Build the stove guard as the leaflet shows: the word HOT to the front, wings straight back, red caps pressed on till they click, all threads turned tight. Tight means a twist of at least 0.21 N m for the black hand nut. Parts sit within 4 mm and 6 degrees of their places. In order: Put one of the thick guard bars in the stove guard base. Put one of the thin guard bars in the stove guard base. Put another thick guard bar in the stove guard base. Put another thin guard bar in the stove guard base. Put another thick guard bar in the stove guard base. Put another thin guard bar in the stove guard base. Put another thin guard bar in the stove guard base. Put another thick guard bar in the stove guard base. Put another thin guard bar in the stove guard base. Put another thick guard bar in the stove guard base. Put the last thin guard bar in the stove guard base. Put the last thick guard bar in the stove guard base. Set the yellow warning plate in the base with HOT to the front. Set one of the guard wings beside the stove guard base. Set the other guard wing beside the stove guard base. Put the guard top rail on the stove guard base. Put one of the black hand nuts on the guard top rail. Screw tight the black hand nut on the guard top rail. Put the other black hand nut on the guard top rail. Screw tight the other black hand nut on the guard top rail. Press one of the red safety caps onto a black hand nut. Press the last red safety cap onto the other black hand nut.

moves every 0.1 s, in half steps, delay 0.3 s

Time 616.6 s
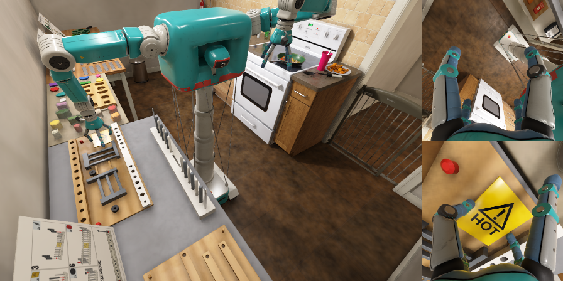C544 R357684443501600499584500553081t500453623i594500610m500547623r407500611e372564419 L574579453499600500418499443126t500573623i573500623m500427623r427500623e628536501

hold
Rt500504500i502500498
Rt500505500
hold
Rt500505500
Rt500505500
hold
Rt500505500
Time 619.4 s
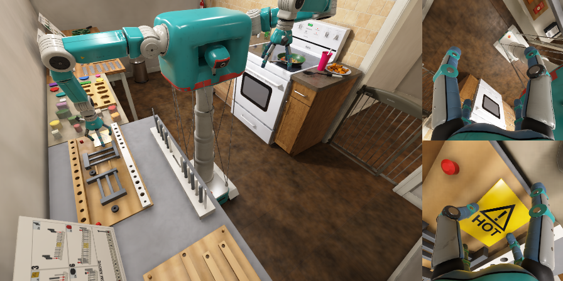C544 R356684443501600499584500553072t500460623i581500619m500546623r417500618e372564419 L574579453499600500418499443126t500573623i573500623m500427623r427500623e628536501

R503452497502498499500
R524442475504486498500
R550438449505470496500i498500501r502500501
R568440430507460495500
R578442422507454495500
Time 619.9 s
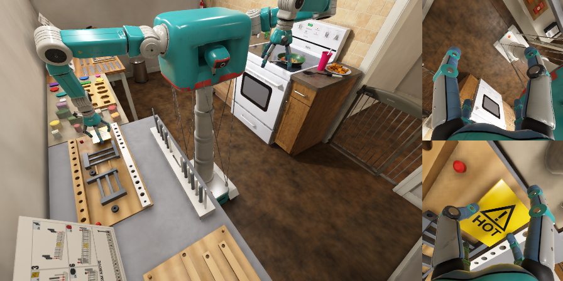C544 R357678442501600500584499554072t500461623i577500621m500547623r421500620e373558418 L574579453500600500418499443126t500573623i573500623m500427623r427500623e628536501

R585448419505450496500
R591456421503448497500
R594470424500448496500
R597480427498448496500
R602492427497446497500
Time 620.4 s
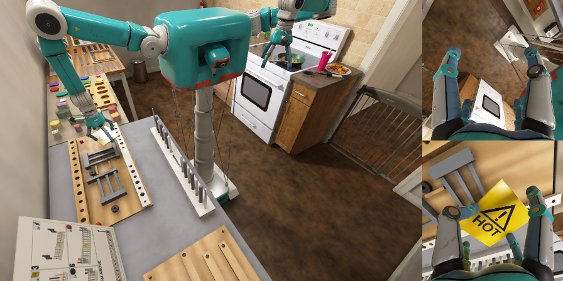C544 R376662424503600506558493581072t500461623i575500622m500547623r422500621e381537415 L574579453500600500418500443126t500573623i573500623m500427623r427500623e628536501

R605502430497444497500
R608514436497444497500
R607524440495446498500
R606536447495450498500
R604542452495452498500
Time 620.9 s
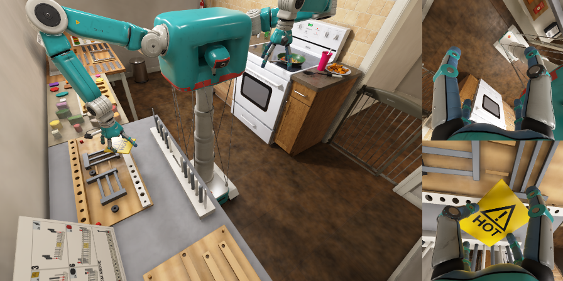C544 R406659402503600507504493600073t500461623i575500622m500547623r423500621e382536413 L574579453499600500418499443126t500573623i573500623m500427623r427500623e628536501

R596544460494456500500
R582540468492464501500
R575532482494472500500
R568526498496480502500
R563518515498490501500
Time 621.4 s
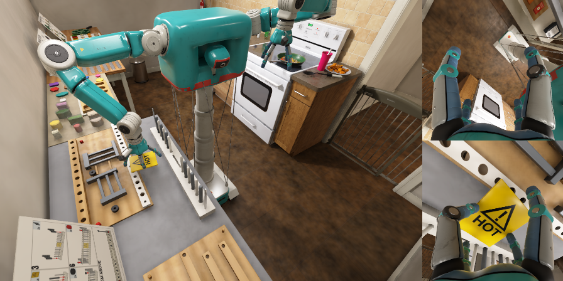C544 R432668390502600503462498592073t500461623i575500622m500547623r423500621e383563404 L574579453499600500418499443126t500573623i573500623m500427623r427500623e628536501

R557510528
R556506535e527540487
R551504535
R545504531500498500500
R537504526
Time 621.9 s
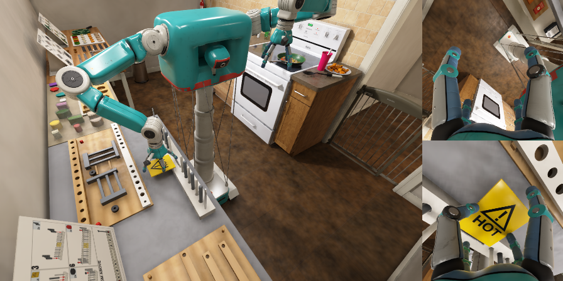C544 R450675390501600500448500585073t500461623i575500622m500548623r423500621e390582399 L574579453499600500418499443126t500573623i573500623m500427623r427500623e628536501

R522500517500500500500
R507498506
hold
hold
hold
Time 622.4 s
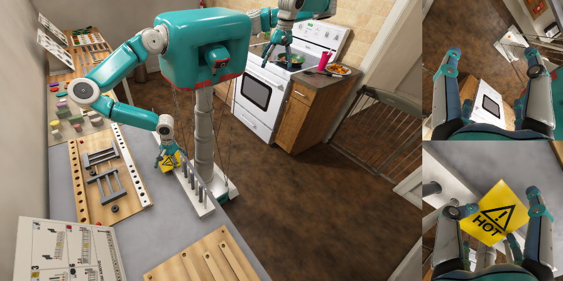C544 R462677397501600500447500585073t500461623i575500622m500548623r423500621e397590396 L574579453499600500418499443126t500573623i573500623m500427623r427500623e628536501

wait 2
R499498503
R498502505
R499506507
R500508504
R499508503
R498508501
R498498501
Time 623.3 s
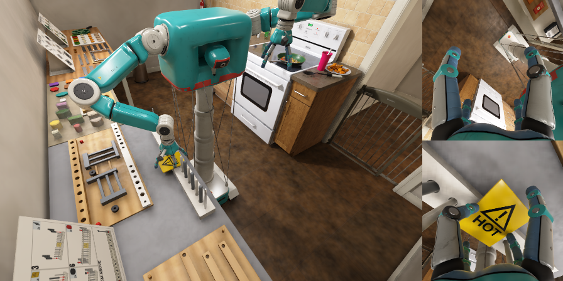C544 R461678398501600500447500585073t500461623i575500622m500548623r423500621e397591397 L574579453499600500418499443126t500573623i573500623m500427623r427500623e628536501

hold
R500498500
hold
hold
hold
